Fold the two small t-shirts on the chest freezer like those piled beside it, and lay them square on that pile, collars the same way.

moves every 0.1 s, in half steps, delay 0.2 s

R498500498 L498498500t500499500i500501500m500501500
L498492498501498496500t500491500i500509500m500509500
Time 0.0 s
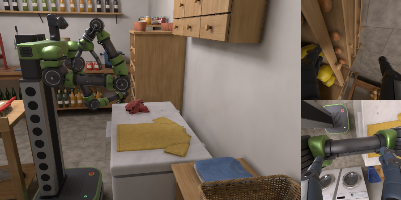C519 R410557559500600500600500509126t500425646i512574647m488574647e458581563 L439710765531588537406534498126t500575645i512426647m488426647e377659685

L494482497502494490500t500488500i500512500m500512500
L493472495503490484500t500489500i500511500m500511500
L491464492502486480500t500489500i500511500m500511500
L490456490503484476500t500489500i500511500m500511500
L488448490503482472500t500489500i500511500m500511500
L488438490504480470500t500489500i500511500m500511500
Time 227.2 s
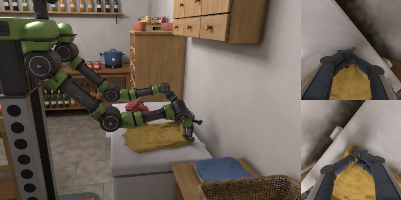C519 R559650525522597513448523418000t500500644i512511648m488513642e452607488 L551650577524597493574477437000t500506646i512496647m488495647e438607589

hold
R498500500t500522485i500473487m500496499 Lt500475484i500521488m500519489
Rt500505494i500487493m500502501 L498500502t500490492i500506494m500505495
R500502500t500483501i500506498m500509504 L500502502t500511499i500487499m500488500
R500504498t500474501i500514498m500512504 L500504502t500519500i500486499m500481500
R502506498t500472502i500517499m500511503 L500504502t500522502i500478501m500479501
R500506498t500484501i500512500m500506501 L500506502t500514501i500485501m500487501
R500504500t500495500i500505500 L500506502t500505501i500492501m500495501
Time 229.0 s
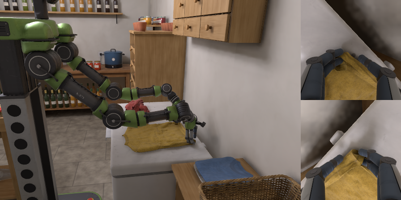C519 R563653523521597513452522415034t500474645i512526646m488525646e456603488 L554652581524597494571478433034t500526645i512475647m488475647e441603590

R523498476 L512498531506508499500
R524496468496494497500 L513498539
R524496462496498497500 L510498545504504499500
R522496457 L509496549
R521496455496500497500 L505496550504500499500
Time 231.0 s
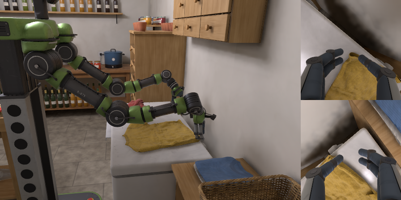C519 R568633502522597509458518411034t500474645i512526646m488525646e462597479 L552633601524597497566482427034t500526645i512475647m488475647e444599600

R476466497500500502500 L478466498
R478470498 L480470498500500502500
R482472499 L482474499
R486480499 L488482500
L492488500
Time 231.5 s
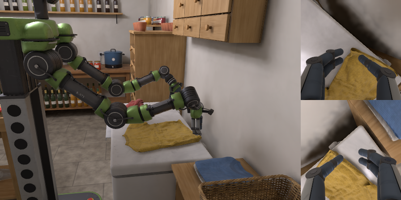C519 R564627502521597509458517411034t500474645i512526646m488525646e461599479 L549627601522597497567483427034t500526645i512475647m488475647e442600600

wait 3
L498498500
R498498500
L498498498
hold
hold
L498498500
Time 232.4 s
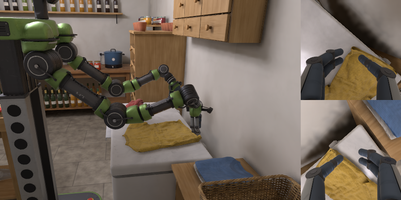C519 R563626502520597509458517411034t500474645i512526646m488525646e461599479 L548626601522598497567483427034t500526645i512475647m488475647e442600600

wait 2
R498502502 L498502500
R498516500e504512501 L498516500e504512501
R498534500e504530501 L498534500e504530501
R498552500e504546501 L498552500e504546501
R498556500e504550501 L498556500e504552501
R498552502e504550501 L498552500e504550501
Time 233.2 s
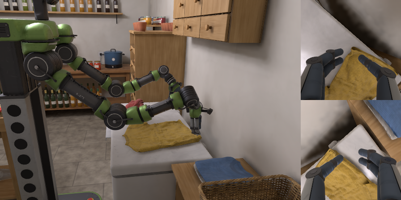C519 R563629502520597509458517411034t500474645i512526646m488525646e460603479 L548629601522597497567483427034t500526645i512475647m488475647e442605600

R496538501e506540501 L496538501e504542501
L496520501
hold
hold
hold
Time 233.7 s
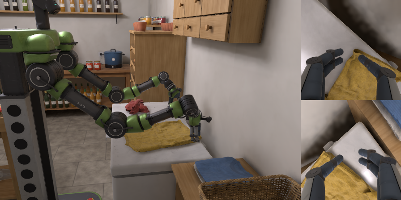C519 R563638502520597509458517411034t500474645i512526646m488525646e460611479 L548638601522598497567483427034t500526645i512475647m488475647e442613600

R498500500
hold
Rt500497500i500503500m500503500 Lt500502500i500498500m500498500
R500498502498498500500t500495500i500504500m500505500 L494498489502502500500
R504498503498496500500 L486496477502504502500
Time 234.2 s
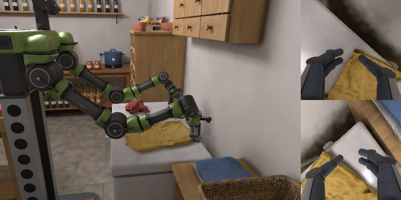C519 R563638502520597509458517411035t500474645i512526646m488525646e460611479 L548638601522598497567483427034t500526645i512475647m488475647e442613600

R507498505498492500500 L480496464504506503500
R507498507498490500500 L476496457503506505500
R509498508496488499500 L473498450503508505500
R508498510496488499500 L471496448503508505500
R508498510496486497500 L468496443503510505500
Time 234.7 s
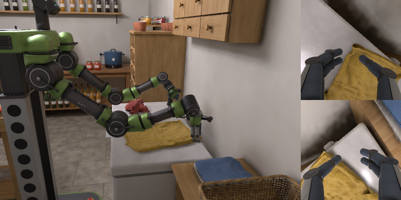C519 R564638503520598508463516409044t500469645i512529646m488530646e462609479 L545638594520598498564486425038t500528645i512473647m488473647e441614597

R508498512496484497500 L467496439503510505500
R506498513496484497500 L464496434503512505500
R508496514496484499500 L460498431503512507500
R505496515496482499500 L459496429505512507500
R505498517496482497500 L457498427505512507500
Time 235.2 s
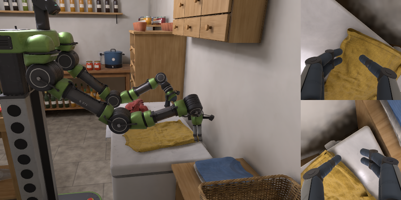C519 R567638505520598508473513405044t500469645i512529646m488530646e465605480 L538637581516599499559490420038t500528645i512473647m488473647e439618591

R505498517494480497500 L455498424505514507500
R503498519494480497500 L454498422505514507500
R501498518494480499500 L454498422505514507500
R500498520494480497500 L452498422505514507500
R500498520494480497500 L450498421503516507500
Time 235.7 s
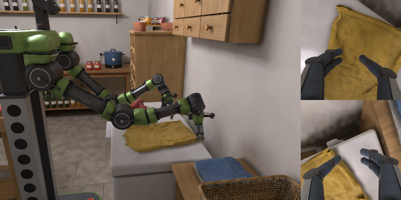C519 R568638508521598507485511402044t500469645i512529646m488530646e468601482 L530637567512599501552495415038t500528645i512473647m488473647e437620585

R498498520494480497500 L450500421503520507500
R498496520494480499500 L450502423503524507500
R496498522496480499500 L450506423501528506500
R494500521496480497500 L451510426501532506500
R492500521496480497500 L451514427499532506500
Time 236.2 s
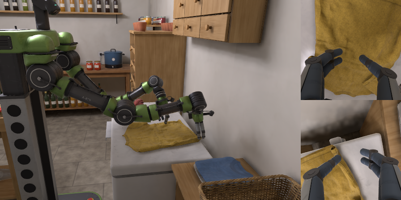C519 R568638513521598506501506400044t500469645i512529646m488530646e471595484 L519637549508600503538500408038t500528645i512473647m488473647e433623576

R490504520496482497500 L452516432499532506500
R488504522497482495500 L452518434499530506500
R486506522497484495500 L455518438499528506500
R486508522497484495500 L456520441499528506500
R484508519496484497500 L458520443499526504500
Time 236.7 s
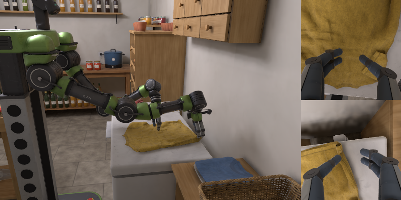C519 R567639517522597507513504401044t500469645i512529646m488530646e471594486 L511641536505600502519501402038t500528645i512473647m488473647e430624572

R484510519496484497500 L459522447499524504500
R484508517496486497500 L462520452499522504500
R484508517496488497500 L466518457501522504500
R485506515498490498500 L469516461501520504500
R485506513498490498500 L472516466500516502500
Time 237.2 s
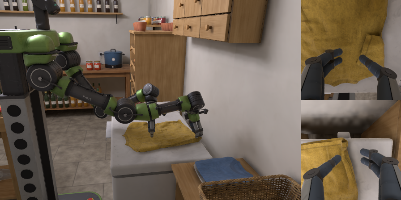C519 R565641520524597507524501403044t500469645i512529646m488530646e470596488 L503645525502600501501501400038t500528645i512473647m488473647e427625568

R488504510 L478512475500512502500
L486506487
hold
hold
hold
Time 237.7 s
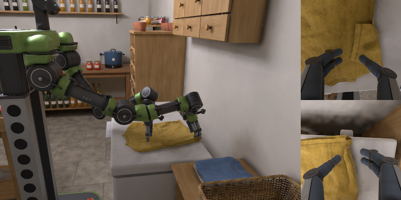C519 R563643522525597507529500404044t500469645i512529646m488530646e469598489 L498648519500600501491501400038t500528645i512473647m488473647e426626565

hold
hold
R497496504
hold
hold
R496498501
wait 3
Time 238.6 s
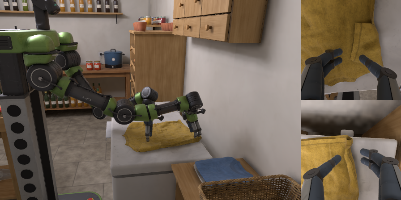C519 R563642523525597507529500404044t500469645i512529646m488530646e469598489 L498648519500600501491501400038t500528645i512473647m488473647e426626565

R506500503500500498500 L498502502
R513502507501500494500 L498508502
R520508510502500490500 L498512502
R524512511502498488500 L498516502
R522518510504500489500 L500518502
R519520508504500489500 L500520502
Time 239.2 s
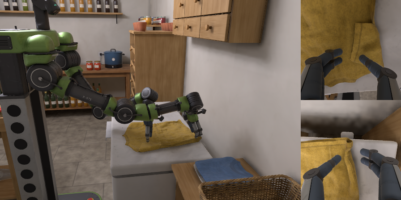C519 R565643524528596508529500404044t500469645i512529646m488530646e469596489 L498649519500600501491501400038t500528645i512473647m488473647e425626565

R513526507502500490500 L500520502
R509530504502500492500 L498518502
R506530503501500494500 L498516502
R504526503501500494500 L498514502
R500516502
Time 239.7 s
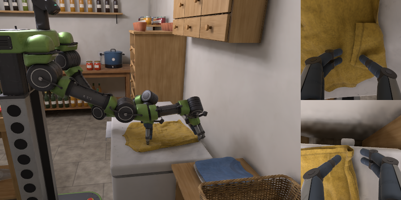C519 R569648525533594510529500404044t500469645i512529646m488530646e470596490 L499653519500600501492501400038t500528645i512473647m488473647e424627566

R498508502
hold
hold
hold
hold
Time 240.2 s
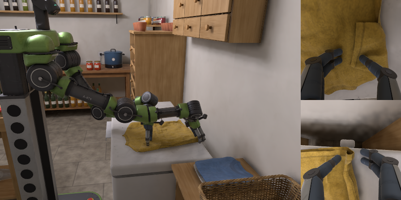C519 R570652525536593510529500404044t500469645i512529646m488530646e470596489 L499655519500600501491501400038t500528645i512473647m488473647e424627566

hold
hold
hold
Lt500501501
hold
hold
hold
hold
hold
hold
hold
Lt500501500
hold
hold
hold
hold
hold
hold
Lt500500499
hold
hold
hold
Lt500500501
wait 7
R498498502t500502500i500498500m500498500 L497500493t500498500i500503500m500503500
R500498502t500505500i500496500m500496500 L496500487t500495500i500506500m500506500
R499498504 L497500485
R499498504t500505500i500496500m500496500 L496500487t500495500i500506500m500506500
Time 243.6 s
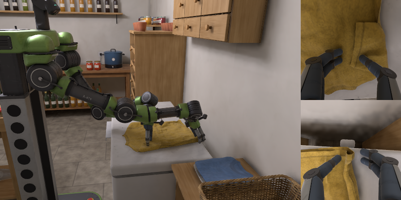C519 R570652525536593510529500404042t500470645i512529646m488529646e470596489 L499655519500600501492501400036t500527645i512474647m488474647e424627566

Rt500504500i500496500m500496500 L498500489t500496501i500506500m500506500
R498498502t500504500i500496500m500496500 L498498491t500496501i500506500m500506500
Rt500504500i500496500m500496500 L497498493t500496501i500506500m500506500
Rt500504500i500496500m500496500 L497498493t500495500i500506500m500506500
Rt500504500i500496500m500496500 Lt500495500i500506500m500506500
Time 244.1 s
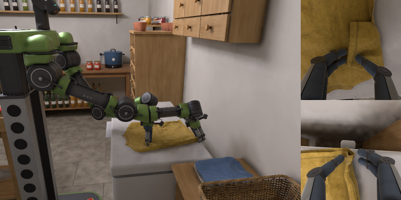C519 R571652526536593510529500404028t500477645i512522646m488523646e470595490 L498655516500600501491501400016t500517646i512483647m488484647e424627564

Rt500504500i500496500m500496500 L499498496t500495500i500506500m500506500
Rt500504500i500496500m500496500 Lt500495500i500506500m500506500
Rt500504500i500496500m500496500 Lt500495500i500506500m500506500
Rt500504500i500496500m500496500 Lt500495500i500506500m500507500
Rt500504500i500496500m500496500 Lt500495500i500506499m500507499
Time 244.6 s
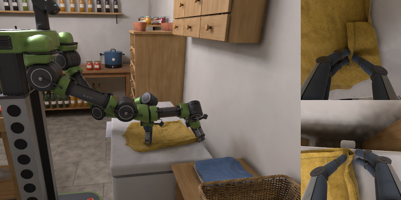C519 R571652526536593510529500404017t500483645i512517646m488517646e470595490 L498655515500600501491501400001t500510646i512492647m488492647e424627564

Rt500504500i500496500m500496500 Lt500494500i500507499m500507499
Rt500504500i500496500m500496500 L498500502t500498499i500503499m500504498
Rt500504500i500496500m500496500 Lt500487493i500511495m500512494
Rt500504500i500496500m500496500 Lt500476486i500519490m500521489
R496496501t500504500i500496500m500496500 L497496504t500470481i500525486m500526486
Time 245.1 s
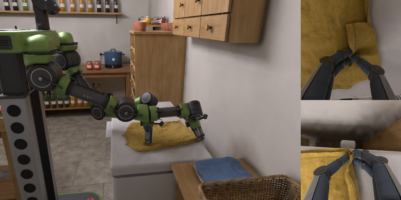C519 R571652526536593510529500404005t500489645i512511646m488512646e470595490 L498655515500600501491501400000t500508646i512495648m488495648e424627564

R495492503t500504500i500496500m500496500 L497490504
R495490505t500505500i500496500m500496500 L497484506
R495488505t500505500i500495500m500496500 L495482505
R495488505t500506500i500494500m500495500 L495480507
R495488505t500502499i500493499m500494499 L495478507
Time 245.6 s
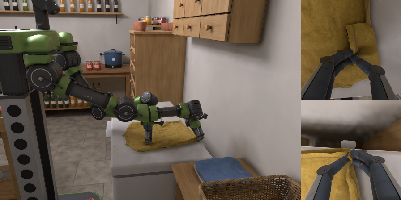C519 R571651526536593510529500404000t500493646i512508647m488508647e470595490 L498653516500600501492501400000t500507645i512496647m488496647e425627564

R495488505i500493499m500493499 L497480506
R495490505t500509496i500493497m500494497 L497484506
Rt500520490i500486492m500487493 L497490504502500500500
Rt500530483i500479488m500480489
R496496501t500531480i500476486m500476487 L498496502
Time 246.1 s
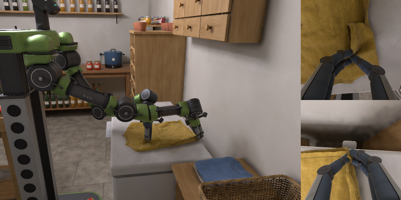C519 R571650527536593510529500404000t500492647i512505648m488506648e470595490 L498650517500600501492501400000t500507645i512496647m488496647e425626564

Ri500477487
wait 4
R495494503498500500500 L497494504498500498500
R495492505496500499500 L497490507496498497500
R494488509494500499500 L494484511494498497500
R492488509494500499500 L493482513494498497500
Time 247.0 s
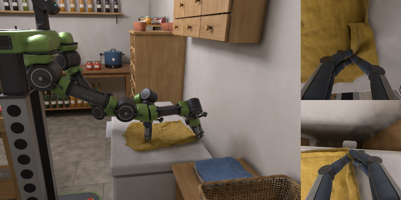C519 R571649527536593510529499404000t500494646i512504647m488507647e470595491 L498649517500600501492501400000t500507645i512496647m488496647e425626564

R492486511493500497500 L493482515494498497500
R491488513493500497500 L493482517494498497500
R493488515491500496500 L492484519493496497500
R493490515491500496500 L492484521493496497500
R493492517489500496500 L491488525493496497500
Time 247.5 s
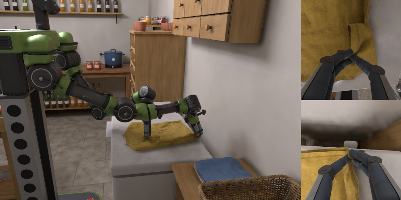C519 R570647529537593506529494404000t500494646i512504647m488507647e469597492 L497646519502600498493498400000t500507645i512496647m488496647e424627566

R490494519486500497500 L489490526493496497500
R490496520486500497500 L488490530493496497500
R490496520487500495500 L487492534491494496500
R490498522487500495500 L487494538491494496500
R489498524487500495500 L487496538491494496500
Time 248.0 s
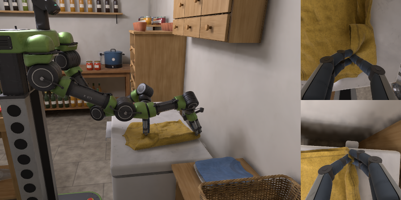C519 R569646533540592497529484405000t500494646i512504647m488507647e467597497 L495643525505600492497492400000t500507645i512496647m488496647e420631571

R489498524485500495500 L487498538493494497500
R489498524485500495500 L487498536493494497500
R490502522487500495500 L487504536493496497500
R492504521487500495500 L487508534493496497500
R492508521487500495500 L488514532493496497500
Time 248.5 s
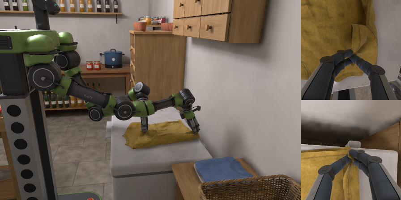C519 R567646537543590488528474408000t500495646i512504647m488507647e466598502 L493643533509599486500486401000t500507645i512496647m488496647e416635576

R492508519487500495500 L488516530493496497500
R491510517489500496500 L488518528494496497500
R491510517489500496500 L489518526494496497500
R491512515491500496500 L489518524494498499500
R493512513490500498500 L492520523494498499500
